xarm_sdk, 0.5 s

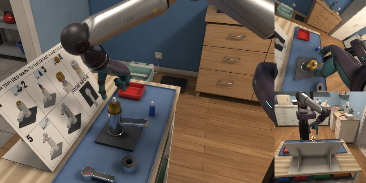R 604 13 195, 1 0 -100, -65 -76 -1, 59, tips 15 10 124, 23 84 126, 6 84 125, -10 40 66, -21 39 59. Base. Camera 478 631 614, 7 -83 -56, -100 -8 0
arm.set_servo_cartesian([603.6, 13.4, 195.4, -179.6, -0.1, -40.6])
arm.set_gripper_position(523)
arm.move_thumb(15.0, 9.7, 124.5)
arm.move_index(23.3, 83.7, 125.6)
arm.move_middle(6.5, 83.7, 125.3)
arm.move_ring(-9.8, 40.2, 66.0)
arm.move_little(-21.3, 38.7, 59.3)
base.move(0.0, 0.0, 0.0)

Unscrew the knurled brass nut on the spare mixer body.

arm.set_servo_cartesian([604.4, 11.5, 147.5, -180.0, -0.4, -40.6])
arm.set_gripper_position(370)
arm.move_thumb(15.1, 18.2, 124.5)
arm.move_index(23.3, 74.5, 125.7)
arm.move_middle(6.5, 73.6, 125.3)
arm.move_ring(-9.9, 40.1, 65.3)
arm.move_little(-21.0, 38.9, 58.6)
base.move(-0.1, 0.0, 0.0)
